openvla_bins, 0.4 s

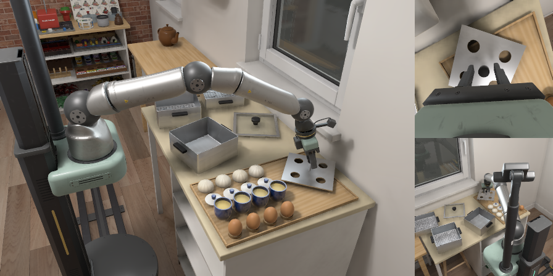R 378 82 1265, 30 79 53, 4 55 -83, 46. Base. Camera 837, -1 -84 -55

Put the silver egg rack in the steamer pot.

128 127 127 128 128 128 31 128 128 128
